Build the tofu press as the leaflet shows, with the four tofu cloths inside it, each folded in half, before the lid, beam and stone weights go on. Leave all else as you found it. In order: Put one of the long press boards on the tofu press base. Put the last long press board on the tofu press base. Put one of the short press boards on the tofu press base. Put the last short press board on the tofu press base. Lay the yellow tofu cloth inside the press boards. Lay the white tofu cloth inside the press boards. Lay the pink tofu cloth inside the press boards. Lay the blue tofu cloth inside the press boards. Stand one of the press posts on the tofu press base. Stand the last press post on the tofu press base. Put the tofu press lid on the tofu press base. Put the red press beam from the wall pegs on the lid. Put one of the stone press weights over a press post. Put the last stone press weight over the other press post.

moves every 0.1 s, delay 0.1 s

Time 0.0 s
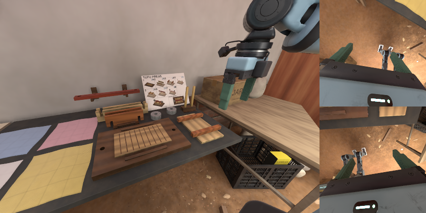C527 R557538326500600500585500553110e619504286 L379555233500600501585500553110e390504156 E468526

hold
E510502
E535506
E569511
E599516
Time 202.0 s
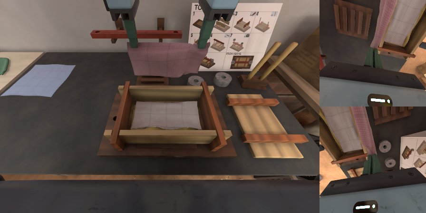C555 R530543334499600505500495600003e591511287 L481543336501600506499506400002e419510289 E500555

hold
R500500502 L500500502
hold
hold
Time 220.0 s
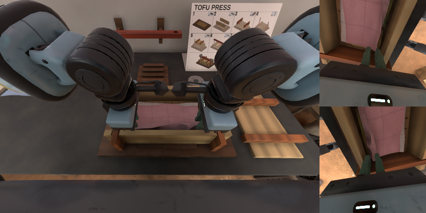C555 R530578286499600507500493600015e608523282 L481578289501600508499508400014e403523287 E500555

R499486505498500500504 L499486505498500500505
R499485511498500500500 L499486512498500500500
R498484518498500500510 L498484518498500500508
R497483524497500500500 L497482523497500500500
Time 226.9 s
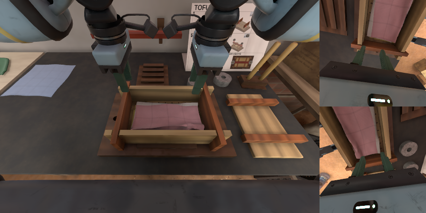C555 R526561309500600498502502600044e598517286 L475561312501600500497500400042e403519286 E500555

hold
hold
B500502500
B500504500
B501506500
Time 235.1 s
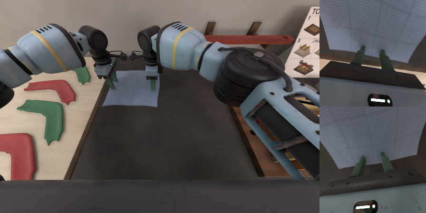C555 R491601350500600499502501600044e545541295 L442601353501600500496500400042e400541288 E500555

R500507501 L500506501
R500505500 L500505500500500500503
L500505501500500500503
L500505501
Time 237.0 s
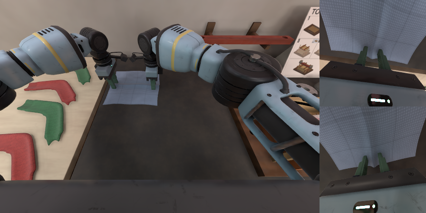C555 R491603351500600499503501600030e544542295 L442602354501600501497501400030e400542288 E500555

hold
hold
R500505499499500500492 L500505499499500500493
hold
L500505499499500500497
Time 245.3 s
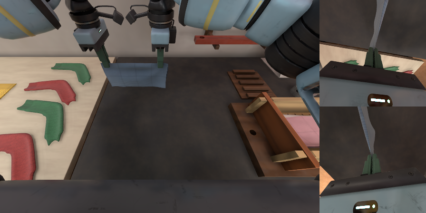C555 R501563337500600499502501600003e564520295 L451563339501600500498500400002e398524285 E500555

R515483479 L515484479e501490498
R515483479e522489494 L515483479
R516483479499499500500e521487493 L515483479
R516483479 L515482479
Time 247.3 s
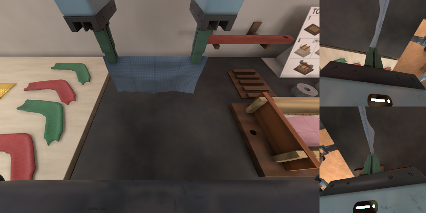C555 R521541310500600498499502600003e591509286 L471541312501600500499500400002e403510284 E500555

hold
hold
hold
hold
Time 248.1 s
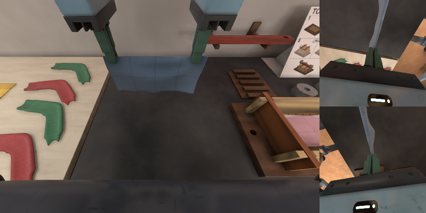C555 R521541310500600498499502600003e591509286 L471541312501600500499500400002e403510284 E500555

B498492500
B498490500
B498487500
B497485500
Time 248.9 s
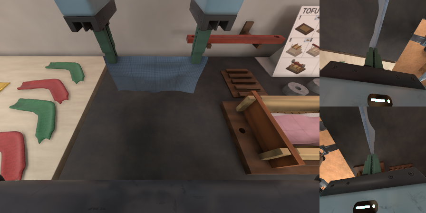C555 R521541310500600498499502600003e591509286 L471541312501600500499500400002e403510284 E500555

B495474500
B495472500
B495471500
B494469501
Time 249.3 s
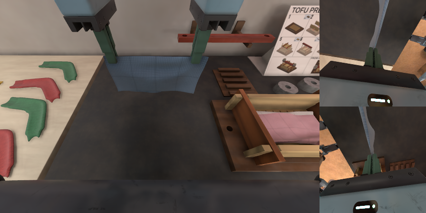C555 R521541310500600498499502600003e591509286 L471541312501600500499500400002e403510284 E500555

B493467501
B493466500
B494464500
B494463500
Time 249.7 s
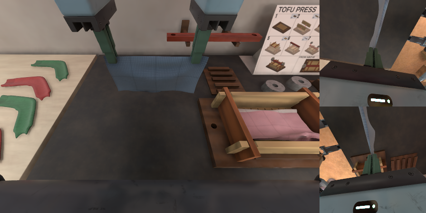C555 R521541310500600498499502600003e591509287 L471541312501600500499500400002e403510284 E500555

B493463500
B493462500
B493461500
L500500500 B492461500
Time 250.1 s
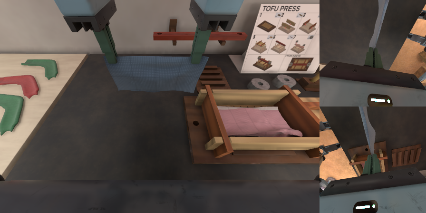C555 R521541310500600498499502600003e591509287 L471541312501600500499500400002e403510284 E500555

B492460500
B493460500
B493460500
B493460501
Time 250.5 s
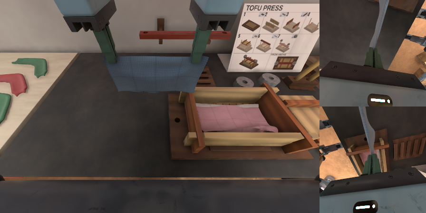C555 R521541310500600498499502600003e591509287 L471540312501600500499500400002e403510284 E500555

B493461501
B492461500
B492462500
B493463500
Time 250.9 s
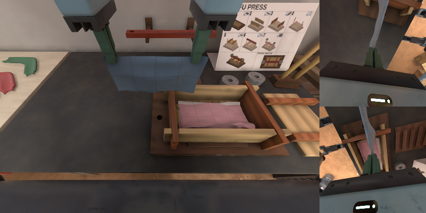C555 R521541310500600498499502600003e591509286 L471541312501600500499500400002e403510283 E500555

B494464500
B494465500
B494466500
B494467500
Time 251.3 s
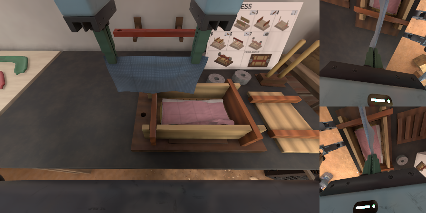C555 R521541310500600498499502600003e591509286 L471541312501600500499500400002e403510283 E500555

B494469500
B494471500
B495473500
B495475501
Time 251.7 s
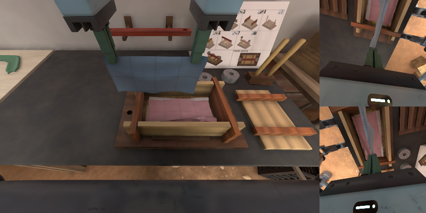C555 R521541310500600498499502600003e591509286 L471541312501600500499500400002e403510283 E500555

B496477501
B496479500
B496481500
B497483500
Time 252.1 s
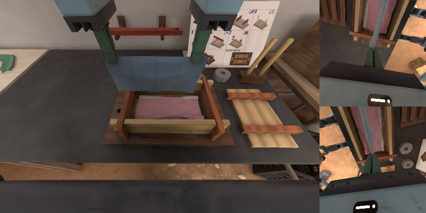C555 R521541310500600498499502600003e591509286 L471541312501600500499500400002e403510284 E500555

B498486500
B498488500
B498491500
B498493500
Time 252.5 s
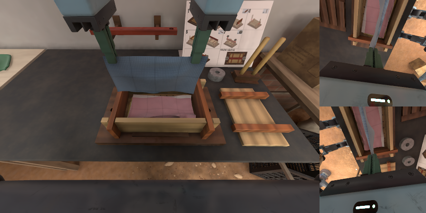C555 R521541310500600498499502600003e591509286 L471541312501600500499500400002e403510283 E500555

B499496500
hold
hold
hold
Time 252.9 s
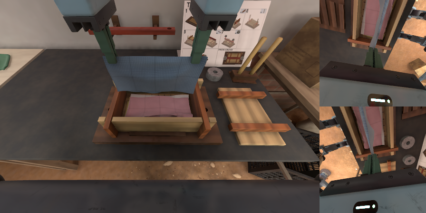C555 R521541310500600498499502600003e591509287 L471540312501600500499500400002e403510284 E500555

hold
hold
hold
hold
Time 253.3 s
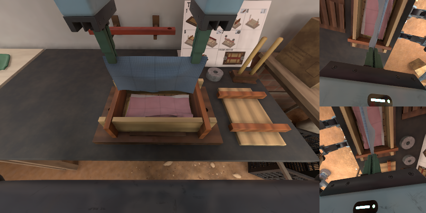C555 R521541310500600498499502600003e591509286 L471541312501600500499500400002e403510284 E500555

hold
hold
hold
hold
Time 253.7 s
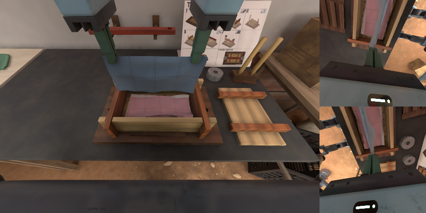C555 R521541310500600498499502600003e591509286 L471541312501600500499500400002e403510284 E500555

hold
hold
hold
R500500494499500500500 L500500495499500500500
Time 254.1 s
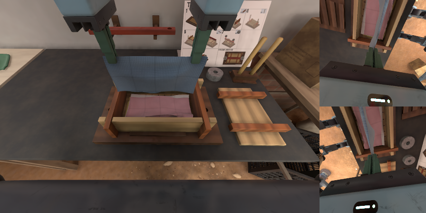C555 R521541310500600498499502600003e591509286 L471541312501600500499500400002e403510283 E500555

R501501489498500500500 L500501489498500500500
R502501485497500500500 L501501484497500500500
R501501482497500500500 L501501482497500500500
R501501481497500500500 L501501482497500501500
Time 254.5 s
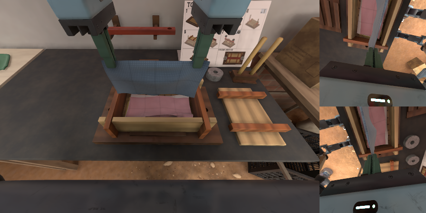C555 R522541305499600495499505600003e592509286 L472541306501600497499497400002e402510283 E500555

R502501482497500500500 L501501482496500500500
R502501482496500500500 L501501482496500500500
R501500482496500500500 L500502482497500500500
R501500481496500500500e504497497 L500501482497500500500
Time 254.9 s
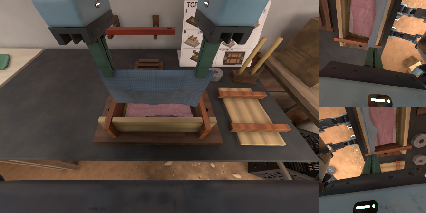C555 R522541297499600490500510600003e594509285 L472541299501600492499492400002e401511283 E500555

R502501481497500500500 L501501482496500500500
R502501482497500499500 L501501482496500501500e498497498
R502501482496500500500 L501502482497500501500e497496497
R501501482496500500500 L500501482497500500500
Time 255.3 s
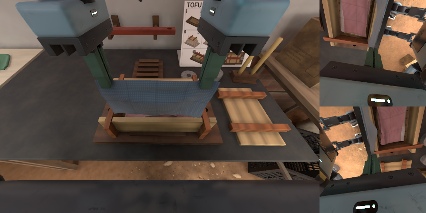C555 R523542289500599486500514599003e596509284 L473542291501599487499487401002e400511282 E500555

R501501482497500500500 L500501482497500500500
R501503485497500499500 L500503486497500500500
R501506490 L500506490
R501509495499500500500 L500509495
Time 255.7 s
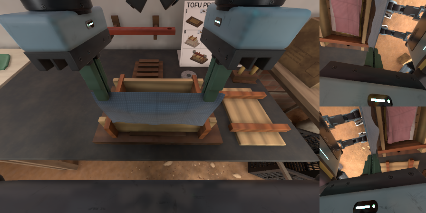C555 R523543282500598482500518598003e597509284 L473543284501599484499484401002e399510282 E500555

R501511499 L500511498
R501512500 L500512500
R500512500 L500512500
R500512500 L500512500
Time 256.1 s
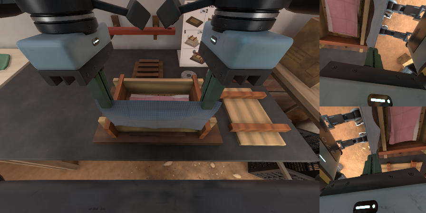C555 R523548281500598481500519598003e598512285 L473548283501599483499483401002e398513282 E500555

R500512500 L500512501
R500512501 L500512502
R500511503e501502500 L500511503
R501510507 L500510507
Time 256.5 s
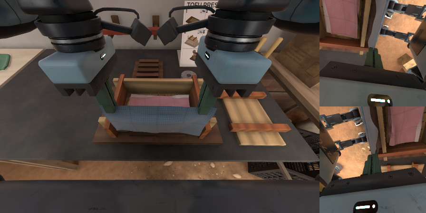C555 R523553281500598481500519598003e599514285 L473553283501599483499483401002e398515283 E500555

R501510511 L500510511e500503501
R500511514 L500511514
R500511515501500500500 L500510515
R500511515 L500510515501500500500
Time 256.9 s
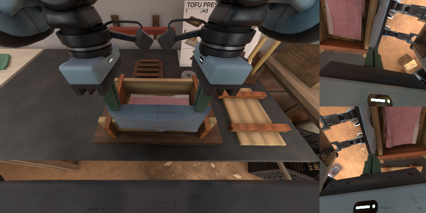C555 R523557286500598481500519598003e599516286 L473558288501599483499483401002e398518283 E500555

R500510514 L500510514
R500510514 L500510515
R501510515501500500500 L500510515501500500500
R501510515 L501510515
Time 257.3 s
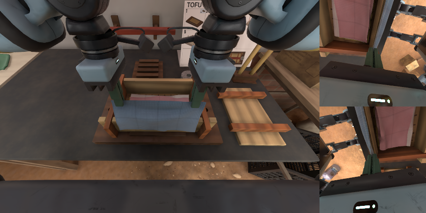C555 R523562292499598482500518598003e598520287 L473562295501599484499484401002e399521285 E500555

R500511514501500500500 L501510514
R500511514 L500510514501500500500
R500510514501500500500 L500511514
R500510514501500500500 L500510515501500500500
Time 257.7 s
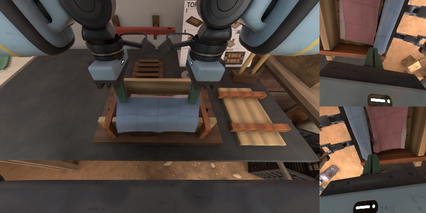C555 R523566299499599483500517599003e598523288 L474567301501599485499485401002e400524286 E500555

R500511515 L500510515
R500511515501500500500e497502502 L501510514501500500500e503503502
R500510514 L501511514e504501502
R500509514501500500500 L500510515501500500500
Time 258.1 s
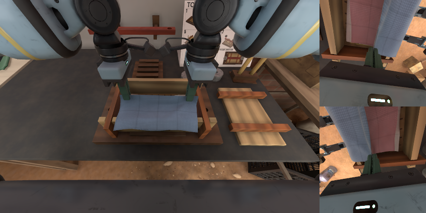C555 R523571305499599484500516599003e596525289 L474571307501599486499486401002e401526287 E500555

R500510514501500500500 L500510515501500500500
R500511514501500500500 L500510514
R500511514501500500500 L501510513501500500500
R500510512502500500500 L501510512
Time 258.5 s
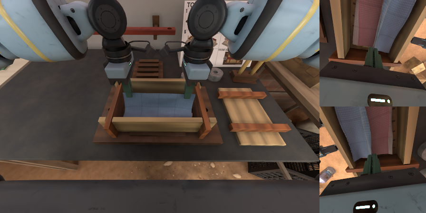C555 R523576311499599485500515599003e595527290 L474576314501599487499487401002e403528288 E500555

R500509510 L500509511501500500500
R500509510 L500509510
R500509509501500500500 L500509509502500500500
R500509508 L500509508
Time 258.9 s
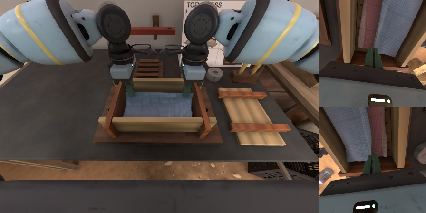C555 R523580316499599487500513599003e594530291 L474580319501599489499489401002e405530289 E500555

R500509506 L500508506
R500509505 L501508505
R500508505 L501508505
R500507506501500500500 L500507506
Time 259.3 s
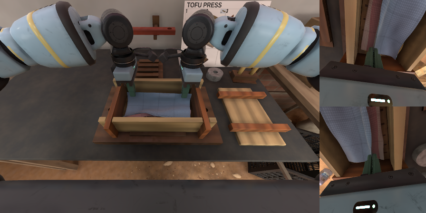C555 R523584318500599487500513599003e593532292 L474583321501599490499490401002e405532290 E500555

R500506506 L500506506501500500500
R500505506501500500500 L500505506
R500504505 L500504505501500500500
R500502503501500500500 L500502503
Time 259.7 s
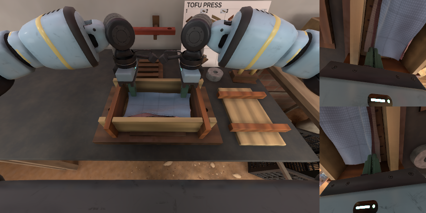C555 R523586321499599489500511599003e592533292 L474586324501600491499491400002e406534291 E500555

L500501501
hold
hold
R501500500500500500514 L500500500500500500514
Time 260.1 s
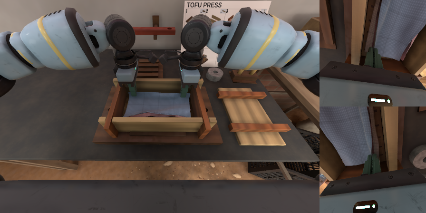C555 R523587322499599489500511599003e592533292 L474586324501600491499491400002e407534291 E500555

hold
R500500500
hold
hold
hold
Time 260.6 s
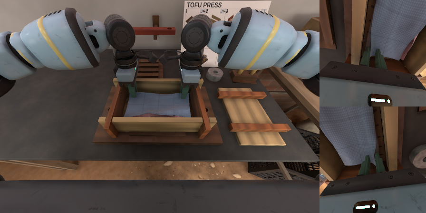C555 R523587322499599490500510599017e592533292 L474586324501600491499491400016e407534291 E500555

R500495500 L500494501501500500500
R500489501501500500500 L500488501
R500484501 L500484500501500500500
R500482501501500500500e499487499 L500483500501500500500e500489499
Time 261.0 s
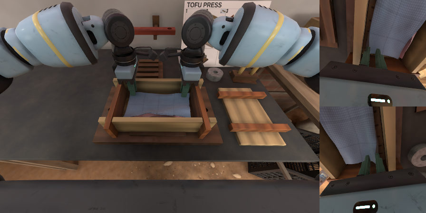C555 R523584322500600490500510600017e592532292 L474583325501600492499492400016e407533290 E500555

R500481501502500500500 L500482501501500500500e499487498
R500482501 L499482501502500500500
R503483501501500500500 L497483500
R507482501501500500508 L493483500501500500507
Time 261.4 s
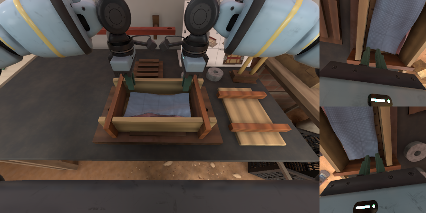C555 R523575322500600492500508600017e592527291 L474575325501600495499495400016e406528290 E500555

R514480502502500500500 L486482501501500500500
R522477502502500500516 L478480500502500500515
R529472503502500500500 L471476500502500500500
R534468504502500500507e521484486 L466473499502500500507
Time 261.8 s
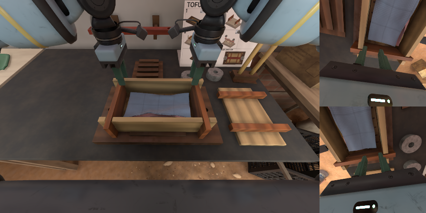C555 R531566323499600495500505600033e596524289 L466567325501600497499497400033e402525287 E500555

R539470504502500500500 L462475499502500500500
R543475505 L460479498502500500500e473493481
R547482506501500499500 L459486497e473496480
R549488507 L458492497e473500479
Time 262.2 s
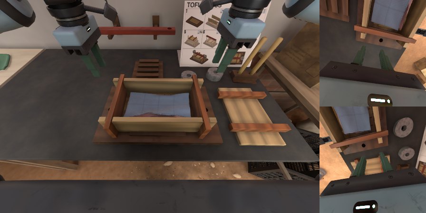C555 R548554325499600498500502600040e607519282 L449557324501600500499500400040e391521280 E500555

R551492507 L457496497e475501479
R552494506500500500503 L457497496
R552494506 L457497496
R552494507 L457497496
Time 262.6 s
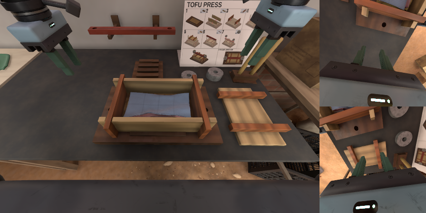C555 R571550328499600498500502600043e617519274 L431554322501600500499500400040e379521271 E500555

R552494507e514500486 L456497496
R551494507e512497486 L457496496
R550494507 L459496496
R547494506 L461497496
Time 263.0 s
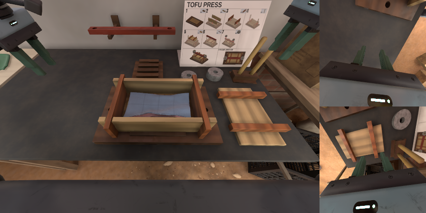C555 R593548332499600498500502600043e624520268 L412553321501600500499500400040e371524261 E500555

R540496505 L466498497
R532496504 L473498498
R523497503 L481499499
R515498502 L487500499
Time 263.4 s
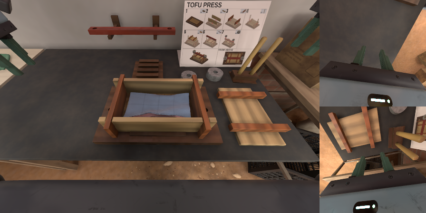C555 R610546334499600498500502600043e626520265 L398552319501600500499500400040e366526255 E500555

R507499501 L494500499
hold
hold
hold
B504501500
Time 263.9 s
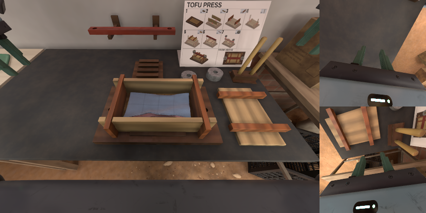C555 R612545334500600498500502600043e626520265 L396552319501600500499500400040e366526254 E500555

B516505500
R500501502 B531509500
B543511500
B547512500
